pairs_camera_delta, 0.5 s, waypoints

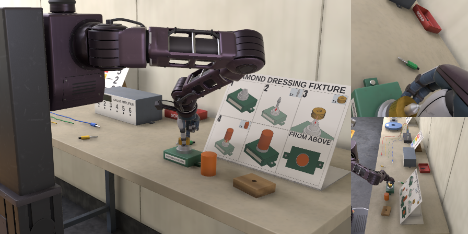R 28 73 1330, 0 97 25, 15 -25 96, 28, tips 11 19 104, 20 60 105, 5 59 105, -8 34 49, -18 34 44. Base. Camera 1322, 0 -97 -25

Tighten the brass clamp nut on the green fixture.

position x=-1 y=+1 z=+0 rotation rx=-0.5 ry=+51.1 rz=+13.3 grip=-14 thumb thumb_x=+3 thumb_y=+12 thumb_z=-3 index index_x=-2 index_y=-6 index_z=-1 middle middle_x=+1 middle_y=-7 middle_z=-2 ring ring_x=+0 ring_y=+1 ring_z=-1 little little_x=+0 little_y=+1 little_z=-1 | base forward=+0 left=+0 turn_left=+0.0
